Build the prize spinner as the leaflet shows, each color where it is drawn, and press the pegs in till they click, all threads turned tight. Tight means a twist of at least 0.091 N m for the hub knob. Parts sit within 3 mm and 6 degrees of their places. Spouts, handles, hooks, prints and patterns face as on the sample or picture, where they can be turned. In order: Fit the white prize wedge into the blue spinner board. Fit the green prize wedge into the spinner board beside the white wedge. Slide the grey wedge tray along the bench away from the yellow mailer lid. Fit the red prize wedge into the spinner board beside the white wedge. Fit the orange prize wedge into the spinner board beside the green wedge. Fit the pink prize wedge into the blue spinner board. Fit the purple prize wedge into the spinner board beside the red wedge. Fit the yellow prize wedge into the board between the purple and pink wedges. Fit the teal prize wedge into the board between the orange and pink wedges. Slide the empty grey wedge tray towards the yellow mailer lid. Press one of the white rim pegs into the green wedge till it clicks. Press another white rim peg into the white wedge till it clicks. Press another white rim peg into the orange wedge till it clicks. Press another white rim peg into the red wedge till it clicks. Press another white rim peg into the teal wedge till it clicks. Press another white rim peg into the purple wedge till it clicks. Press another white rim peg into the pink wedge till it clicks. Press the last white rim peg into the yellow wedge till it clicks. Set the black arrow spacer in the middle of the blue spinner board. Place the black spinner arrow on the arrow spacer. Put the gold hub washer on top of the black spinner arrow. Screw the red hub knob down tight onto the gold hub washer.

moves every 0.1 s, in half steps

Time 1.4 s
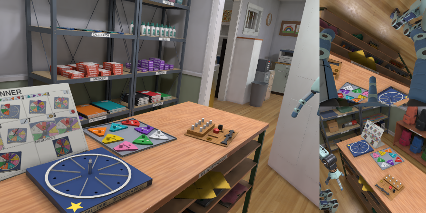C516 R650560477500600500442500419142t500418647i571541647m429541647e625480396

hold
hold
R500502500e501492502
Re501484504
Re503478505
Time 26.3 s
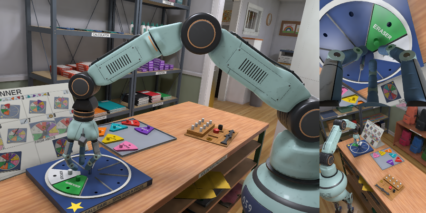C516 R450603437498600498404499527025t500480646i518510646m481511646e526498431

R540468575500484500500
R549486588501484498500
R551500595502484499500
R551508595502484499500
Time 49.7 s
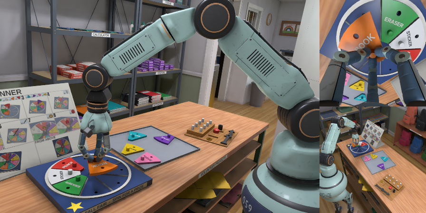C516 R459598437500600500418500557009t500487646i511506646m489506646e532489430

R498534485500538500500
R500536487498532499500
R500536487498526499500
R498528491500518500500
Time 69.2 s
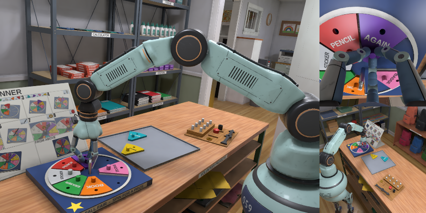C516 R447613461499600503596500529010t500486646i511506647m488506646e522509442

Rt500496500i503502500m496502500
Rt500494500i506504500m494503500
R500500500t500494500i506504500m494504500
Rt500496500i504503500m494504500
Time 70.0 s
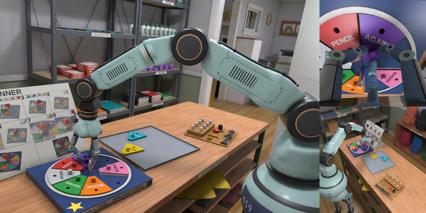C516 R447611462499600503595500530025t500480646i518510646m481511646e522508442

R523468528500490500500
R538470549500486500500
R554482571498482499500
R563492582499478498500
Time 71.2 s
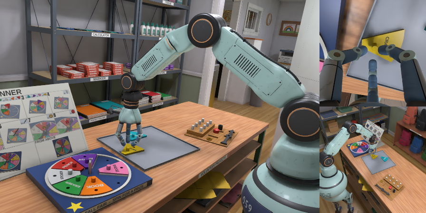C516 R479612502500600500577501563025t500480646i518510646m481511646e536496463

R503506503
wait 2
R500500500
R499502502
R499504502
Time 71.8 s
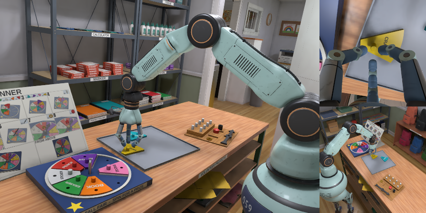C516 R479612502500600500577500563025t500480646i518510646m481511646e536496464

R499510502
R498516501
R498518501
R498518501
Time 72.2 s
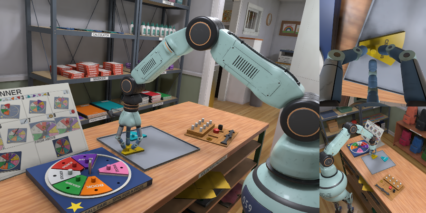C516 R479615502500600500577500563025t500480646i518510646m481511646e535498465

R499516502t500504500i496498500m503498500
R500512500
R500506500t500504500i496498500
Rt500504500i496498500m503498500
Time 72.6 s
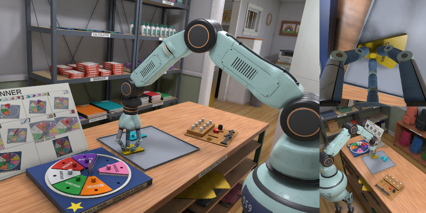C516 R478618502500600500577500563018t500483646i514508646m484509646e534500465

Rt500504500i496498500m503498500
Rt500504500i496498500
Rt500504500i496497500m503498500
Rt500500501i500499500m503498501
Rt500502499i496497498m503498499
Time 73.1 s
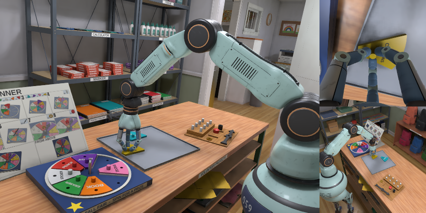C516 R478618502500600500577500563011t500487647i511507647m486508647e534500465

R500498500t500506496i491495494m508496495
R500492500t500509495i487493493m511494493
R497482491t500507496i490495494m508496495
R489470476500498500500t500506497i491495495
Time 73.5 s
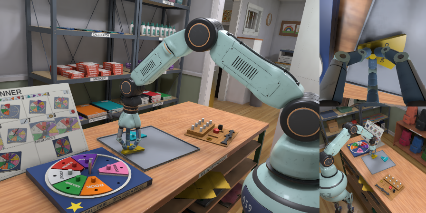C516 R478616502500600500578500563009t500488646i510506646m487507646e535499464

R478464456500496500500
R468462434500494500500
R461468421501494498500
R457476414498492499500
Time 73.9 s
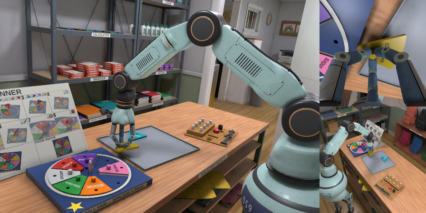C516 R472608489500600500575500566009t500488646i510506646m487507646e534494456

R456484410498492499500
R455490407500492500500
R458498412500494500500
R462508424498494499500
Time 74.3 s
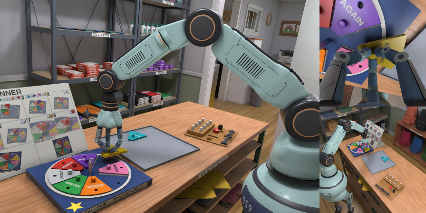C516 R462606469500600500571500570009t500488646i510506646m487507646e530495446

R474512448
R484514470499498502500
R494510486499498502500
hold
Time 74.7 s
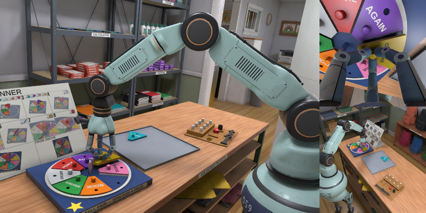C516 R458609461500600500569500572009t500488646i510506646m487507646e528498443

hold
hold
R499504502
R499506502498502499500
R499512502
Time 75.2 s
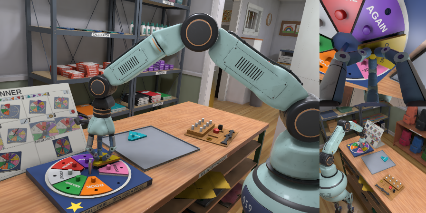C516 R458609461500600499570501572009t500488646i510506646m487507646e527498443

R499514502498502499500
R499514502
R501510502
R501508502
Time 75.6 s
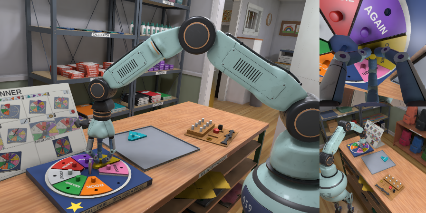C516 R458612462500600498570501571009t500488646i510506646m487507646e526500444

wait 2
Rt500507497i491495495m510494495
Rt500508496i489495494m511494494
Rt500509495i488494493m512493493
Rt500507497i491496495m509495495
Rt500502499i497498499m503498499
Rt500499500i501501500m499501500
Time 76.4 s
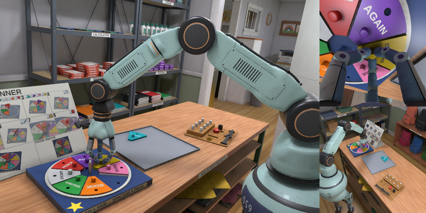C516 R458613462500600498570501571010t500487646i510505646m487507646e526500444

Rt500497500i503502500m497502500
Rt500495500i505503500m496503500
Rt500493500i507504500m495504500
Rm497502501
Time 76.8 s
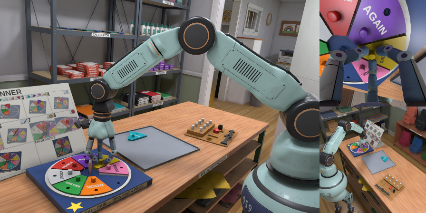C516 R458613462500600498570501571021t500481646i515509646m482510646e526500444

Ri504502501m499501501
hold
R500492500
R503482505500496500500
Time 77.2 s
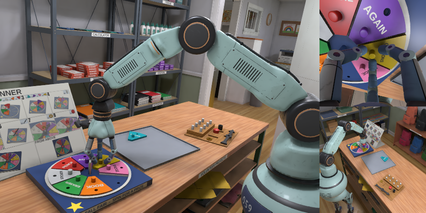C516 R458612462500600498570501571025t500479646i518510647m482510647e526500444

R506472523500490500500
R513468541500484500500
R520472566500476500500
R525480585500470500500
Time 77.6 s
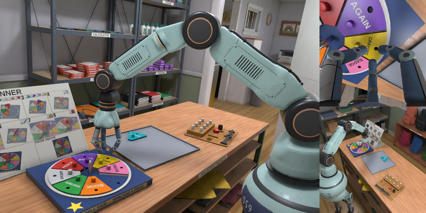C516 R462606473500600498559501581025t500479646i518510647m482510647e529497448

R526488595502468501500
R527492598502466501500
R528494600502466501500
R530498601500466500500
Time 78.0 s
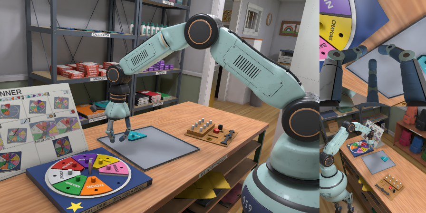C516 R468604494500600499537501593025t500479646i518510647m482510647e533497458

R529502598500466500500
R529504597502466501500
R529506598502466501500
R528510600502466501500
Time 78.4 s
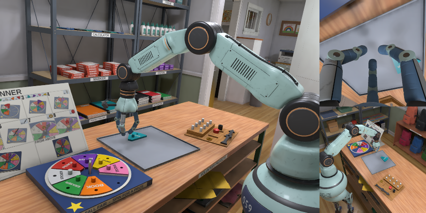C516 R474605516500600499512501599025t500479646i518510647m482510647e535502469

R527516598502468501500
R526518594502468501500
R523522582502470501500
R520526566502476501500
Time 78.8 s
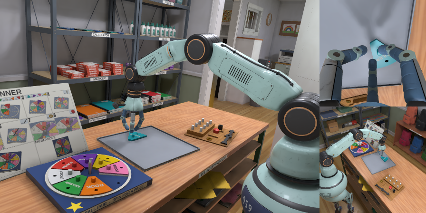C516 R479609535500600500489500599025t500479646i518510647m482510647e538511480

R513522541502486501500
R506516521500492500500
R502508507
hold
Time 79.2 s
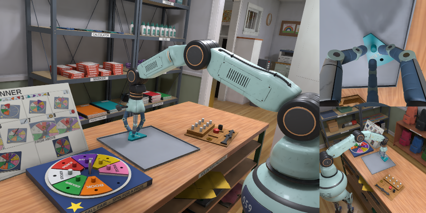C516 R481612539500600500484500599025t500479646i518510647m482510647e538516484

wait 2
R500504500
R499508502
R501512502
R501516502
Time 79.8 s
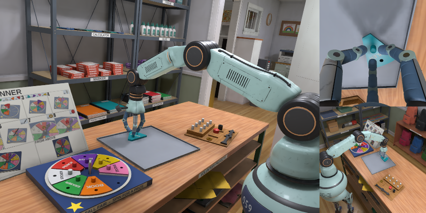C516 R481613539500600500484500599025t500479646i518510647m482510647e538517484

R499520502
R499518502t500504501i495497500m505497500
R500514500
R500508500t500504501i495497500m505497500
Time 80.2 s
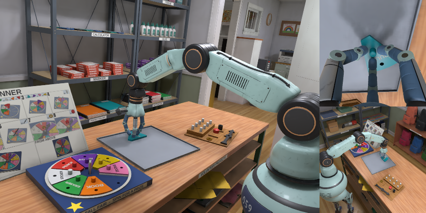C516 R481617540500600500484500599019t500482647i515508647m485509647e537519485

R500504500t500506500i495497500m505497500
Rt500506500i495497500m505497500
Rt500506499i495497499m505497499
Rt500503498i496498498m504498498
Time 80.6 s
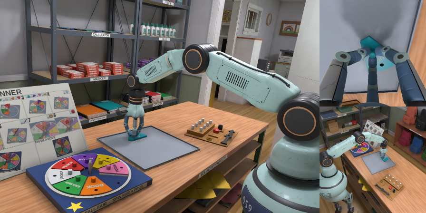C516 R481618540500600500484500599010t500486647i511506647m489507647e537519485

Rt500507496i491495494m509495494
Rt500511494i486492491m514492491
Rt500512494i485492491m515492491
R500494500i486492492
R499486496500502500500m514492492
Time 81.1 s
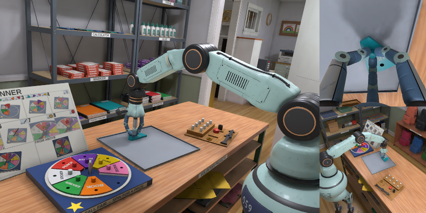C516 R481617540500600500484500599009t500487646i511506647m489506647e537519485

R497478482502508501500
R495472467502516501500
R493470448500524500500
R491472433498532499500
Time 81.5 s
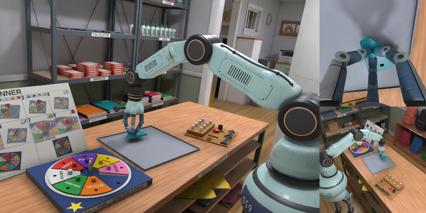C516 R480611531500600500498500600009t500487646i511506647m489506647e537511480

R490474424498536499500
R488478421500536500500
R488480421500536500500
R489482419498538499500
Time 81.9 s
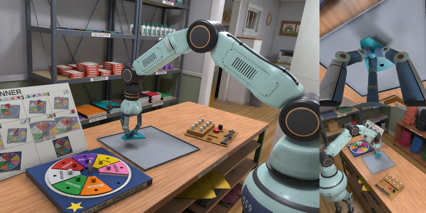C516 R477607514500600500525500597009t500487646i511506647m489506647e537500470

R489484419498538499500
R489486417500538500500
R489488419500536500500
R489488417498536499500
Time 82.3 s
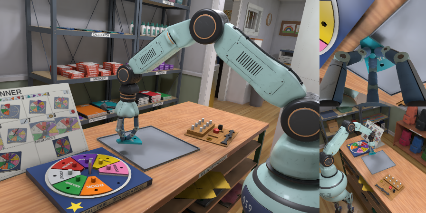C516 R475604496499600500551500586009t500487646i511506647m489506647e537493460

R489492419498536499500
R487494419500538500500
R487496417500538500500
R489498417498538499500
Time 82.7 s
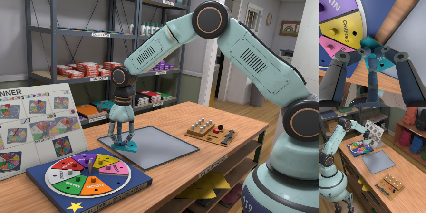C516 R472603478499600500573500568009t500487646i511506647m489506647e536489451

R489498417498538499500
R489500419498536499500
R490502416498536499500
R489502417500538500500
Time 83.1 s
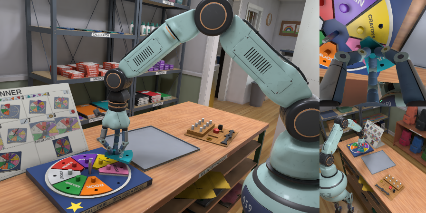C516 R470603460500600500589500545009t500487646i511506647m489506647e535487443

R489502417500538500500
R488506421498536499500
R491514433498532499500
R493522446500528500500
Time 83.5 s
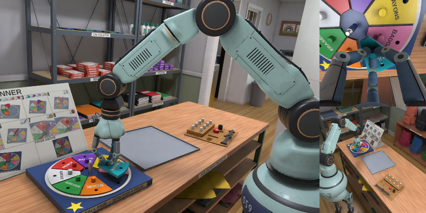C516 R468605445500600500598500521009t500487646i511506647m489506647e534487435

R495524467500518500500
R496520484499510502500
R499510496
hold
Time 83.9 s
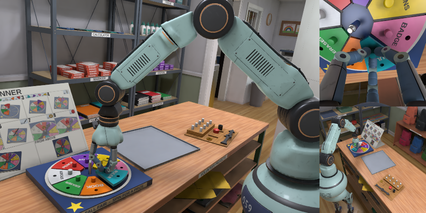C516 R467608441499600500599501514009t500487646i511506647m489506647e532489432

hold
R500504500499500498500
R500508500
R499514502
R502516501501500498500
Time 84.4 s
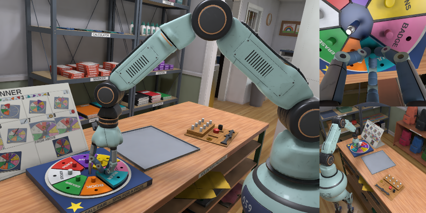C516 R467610441500600499599500514009t500487646i511506647m489506647e531490433

R502514501
R502512499
R502508499
hold
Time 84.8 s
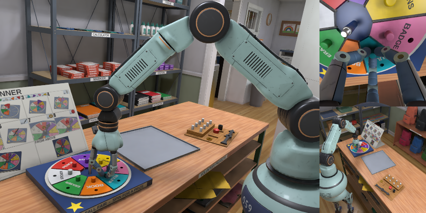C516 R468613441501600500599499514008t500487646i510506647m489506647e530491433

R500502500
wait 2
Rt500505497i493496496m507495496
Rt500500501i499500500m501500500
Rt500498500i502501500m498501500
Rt500496500i504502500m496502500
Rt500493499i507504499m494504499
Rt500492500m494504500
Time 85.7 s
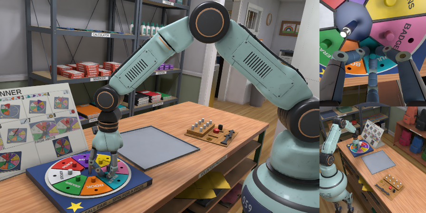C516 R468613441501600500599499514017t500483646i514508646m486508647e530492433

Rt500494500m496502500
Rt500498500i501501500
R500496500i500500501
R501486502t500502500
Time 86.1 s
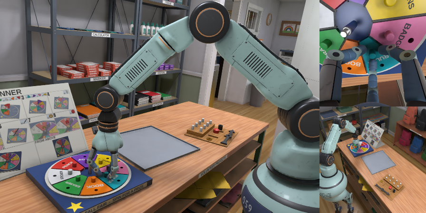C516 R468613441501600500599499514026t500478647i518510646m482510647e530491433

R512476510
R527470521
R545470537500498500500
R564478551500496500500
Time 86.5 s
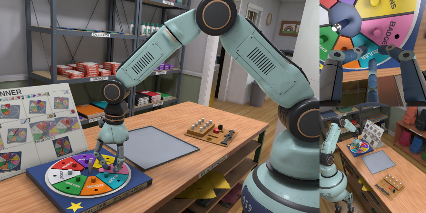C516 R473607446501600500599499515025t500480646i518510647m482510647e535485434

R576488560500496500500
R582494567500496500500
R582498567500496500500
R581500564501496498500
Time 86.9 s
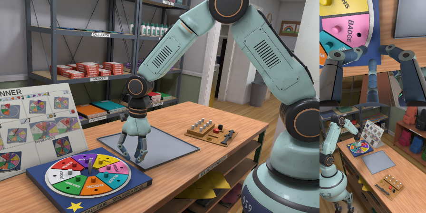C516 R490605459500600499598500518025t500480646i518510647m482510647e544477441

R582502567501496498500
R580506566
R582510567502496501500
R581512564
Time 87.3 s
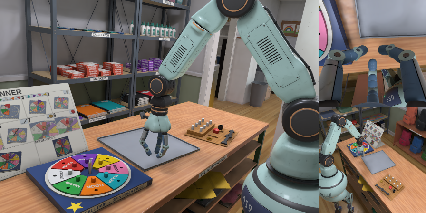C516 R508606473500600499598500521025t500480646i518510647m482510647e552473448

R581516564501496498500
R579520563501496498500
R576526560
R564528551502498501500
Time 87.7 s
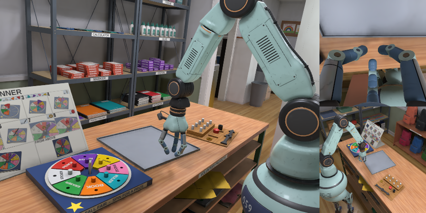C516 R525611487500600499597500523025t500480646i518510647m482510647e556473457

R547526537
R527522521501498498500
R512514508
hold
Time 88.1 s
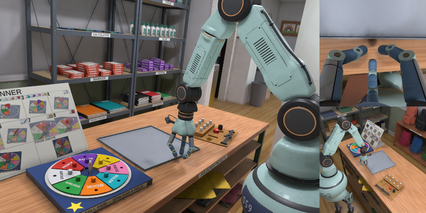C516 R532615492500600500597500524025t500480646i518510647m482510647e557475462

hold
hold
R498506499
R496512499
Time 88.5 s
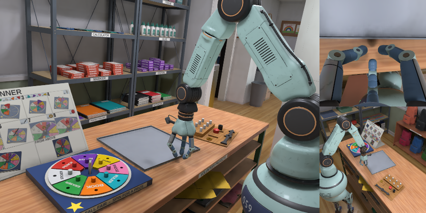C516 R532616492500600500597500524025t500480646i518510647m482510647e556475462

R496518499
R496520499
R493518502
R489512507
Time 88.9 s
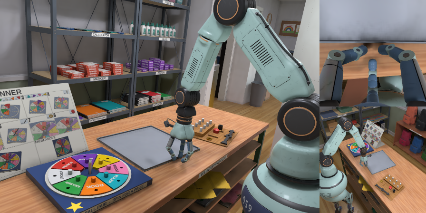C516 R531620492500600500597500524025t500480646i518510647m482510647e554478464

R480506517
R471502527
R464500537i501500500
R460500542
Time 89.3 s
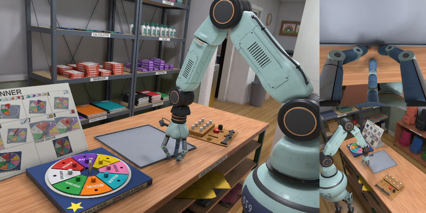C516 R526620497501600500597500524024t500480646i517510647m482510647e552481467

R458500544
R458500544
R458500544t500499500
R460502542
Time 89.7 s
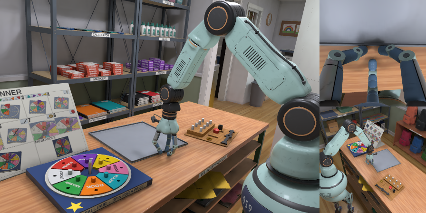C516 R517620507501600500597500524024t500480646i517511647m482510647e549486470

R463502539
R464500535
R473498527
R484498518
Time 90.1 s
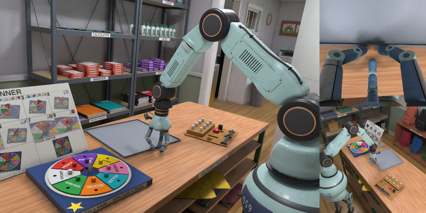C516 R509620514501600500597500524025t500479646i517510647m482510647e547491474

R493498508
R498496501
hold
hold
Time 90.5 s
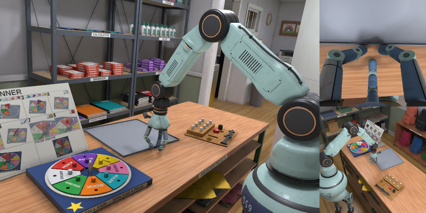C516 R509620515500600500597500524025t500479646i518510647m482510647e547491474

hold
R503492503
R508482509500496500500
R518470524500490500500
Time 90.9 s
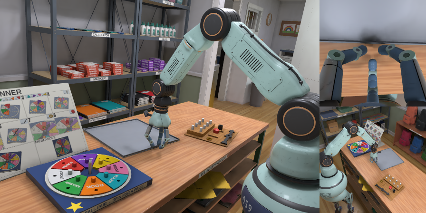C516 R510617517500600500596500526025t500479646i518510647m482510647e548490474

R532464541500484500500
R549462561500476500500
R559464574500470500500
R561468581500468500500
